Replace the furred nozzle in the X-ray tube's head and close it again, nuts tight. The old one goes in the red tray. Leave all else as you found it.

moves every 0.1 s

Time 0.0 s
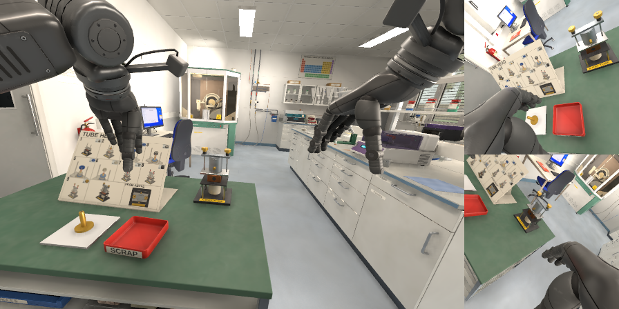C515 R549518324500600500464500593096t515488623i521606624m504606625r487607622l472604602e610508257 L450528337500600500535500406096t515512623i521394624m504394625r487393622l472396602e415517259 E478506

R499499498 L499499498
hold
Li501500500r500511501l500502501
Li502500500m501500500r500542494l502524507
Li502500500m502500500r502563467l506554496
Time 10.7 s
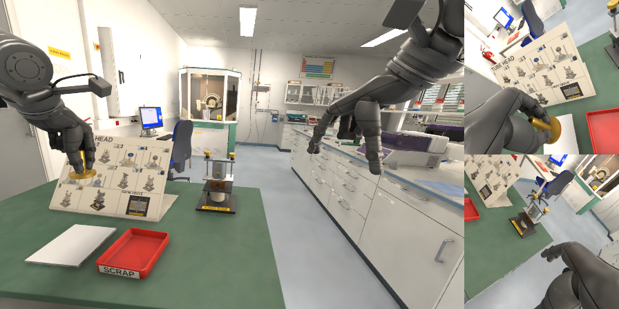C515 R549518324500600500464500593096t515488623i523606624m506606625r490540566l479539560e610508257 L417538343500600500529500404005t515462624i524442626m505443625r490457556l478458551e400527255 E478506

hold
R500495497 L500495498
R501488496501500500500e501491498 L500487497e503502506
R501478495e502480496 L501476496501501500500e507500509
R501471495e501471495 L501469496e512494510
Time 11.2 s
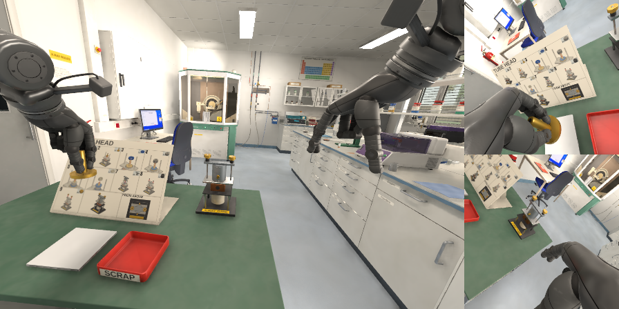C514 R549517325500600501464499593096t515488623i523606624m506606625r490540566l479539560e610508258 L417537345500600500528500404005t515462624i524442626m505443625r490457556l478458551e400531258 E478506

R500469496e498469496 L499468497e516489509
R499471499e497470497 L499472499e517487508
R498475501e498472497 L498477500t500489496i499508497m501505498e515486506
R498478502e499473498 L498481501e514487505
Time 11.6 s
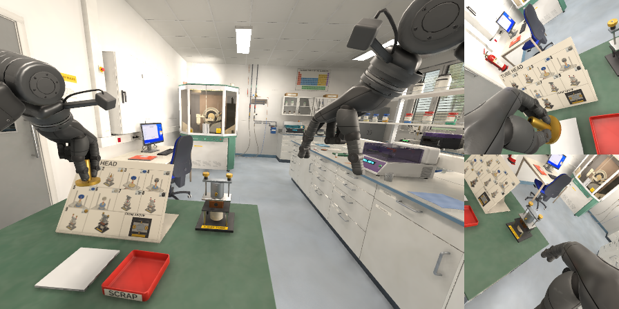C511 R546518332500600500464499593096t515488623i523606624m506606625r490540566l479539560e606508264 L414537351500600501528501404005t515462624i524442626m506442625r490457556l478458551e404537268 E478506

R498483501e501475498 L498485501e512491505
R498491501500500500500e502482500 L499492501500499500500e510498506
Le506503506
L500501499
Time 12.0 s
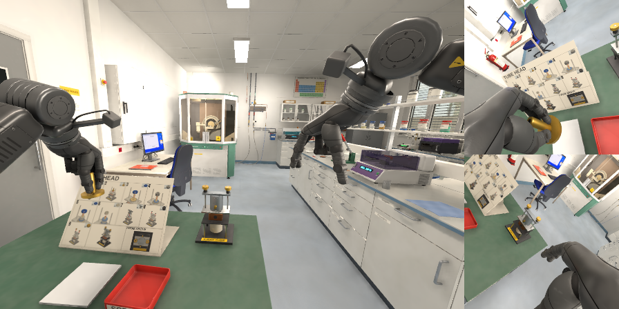C510 R544522337500600500464500593096t515488623i523606624m506606625r490540566l479539560e605509268 L412542356500600500529500404005t515463624i524443625m507442625r490457556l478458551e406544274 E478506

R499499499500500500500
hold
L499496497500500500500
B500499501
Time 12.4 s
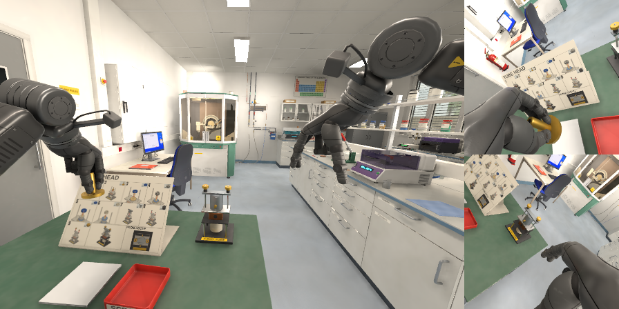C510 R544522337500600500464500593096t515488623i523606624m506606625r490540566l479539560e605509267 L412542356500600500529500404005t515463624i524443625m507442625r490457556l478458551e406544274 E478506

R500498497 B498495505
B495488511
B492480518
B490473525
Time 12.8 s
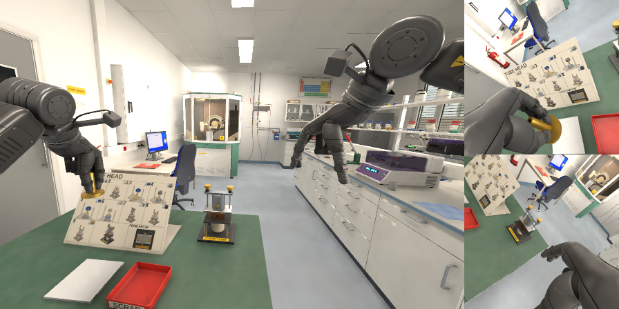C510 R545522336500600500464500593096t515488623i523606624m506606625r490540566l479539560e607509267 L412542355500600500529500404005t514463624i524443625m507442625r490457556l478458551e407544274 E478506

B488467531
Lt502488496 B486460536
B484454542
B483449547
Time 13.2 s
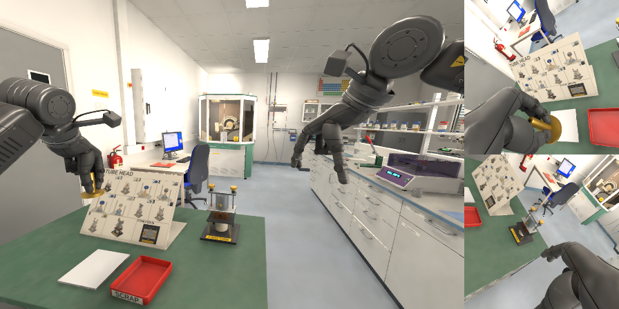C510 R544522336500600500464500593096t515488623i523606624m506606625r490540566l479539560e606509267 L412542356500600500529500404005t515463624i524443625m507442625r490457556l478458551e407544274 E478506

B482446551
B480442554
B479439556
B479436558
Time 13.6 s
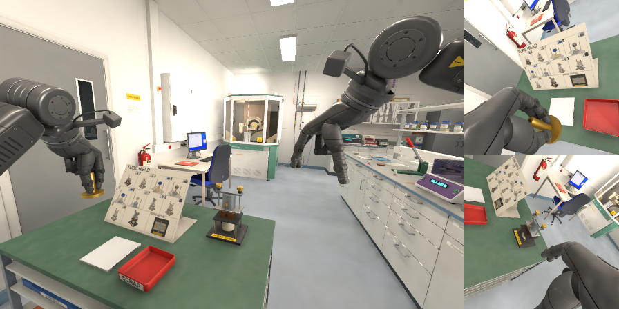C510 R544522337500600500464500593096t515488623i523606624m506606625r490540566l479539560e606509267 L412542356500600500529500404005t515463624i524443625m507442625r490457556l478458551e406544274 E478506

B479435560
B478434561
B478434561
B479435560
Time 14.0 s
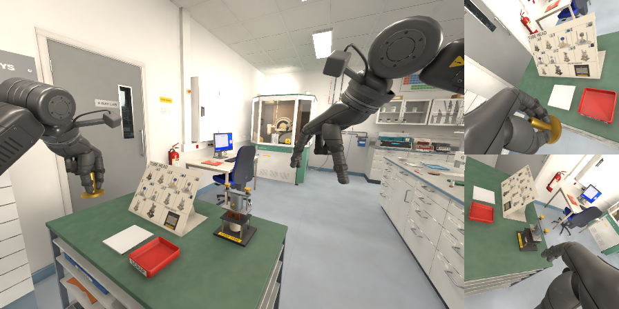C510 R544522337500600500464500593096t515488623i523606624m506606625r490540566l479539560e606509267 L412542356500600500529500404005t515463624i524443625m507442625r490457556l478458551e406544274 E478506

B480438557
B480440555
B481444552
R497498499 B482448549
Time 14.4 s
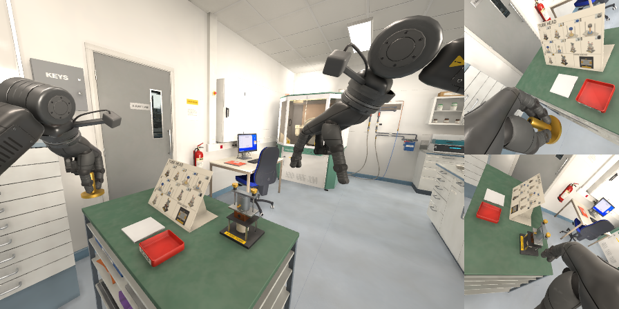C510 R544522337500600500464500593096t515488623i523606624m506606625r490540566l479539560e605509267 L412542356500600500529500404005t515463624i524443625m507442625r490457556l478458551e406544274 E478506

B484454543
B485458538
B487465532
Lt503488496 B490472527
